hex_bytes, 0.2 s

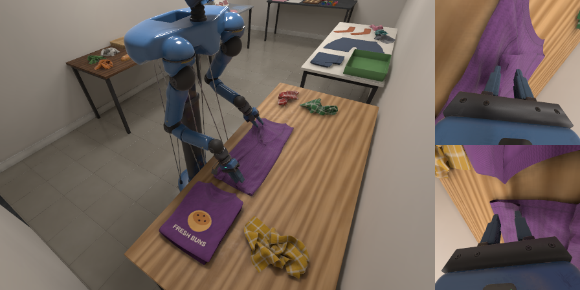R 80 942 730, 52 79 -34, -64 62 46, 33. L 250 937 1198, 62 78 -2, 78 -62 -1, 30. Base. Camera 1798, -3 68 73, 100 4 0

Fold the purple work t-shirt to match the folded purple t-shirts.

8057B878D72382286FA077EE83F79E8CA7CD7B5AD5800800800
